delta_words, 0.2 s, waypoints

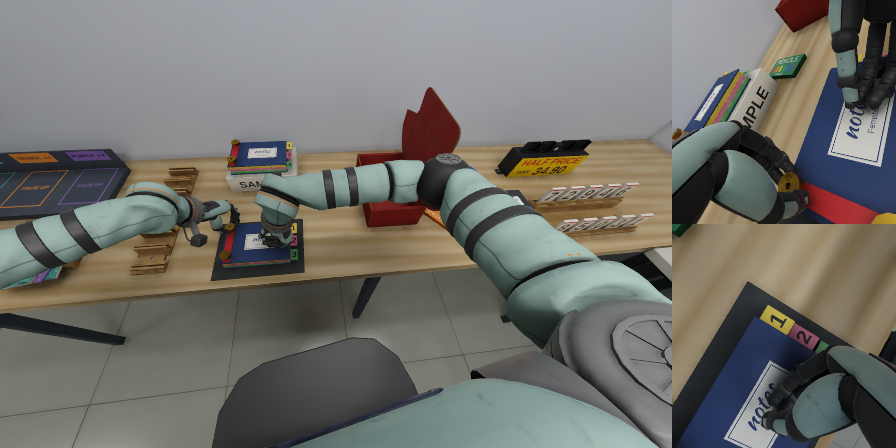R -162 493 293, -77 62 14, 61 78 -12, 4, tips 13 31 105, 18 48 105, 3 47 106. L -258 493 322, -1 100 -1, -43 -2 -90, 16, tips 15 -27 104, 17 -55 105, 3 -56 105. Base. Camera 545, 3 82 57, 100 -4 0

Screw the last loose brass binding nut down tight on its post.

R left 1 down 9 away 2 tipaway 0 open 15t501500499i500501500m499530505 L left 2 down 1 away 2 cw 24 tipright 1 close 15t500478491i499516494m501510497 B500500500
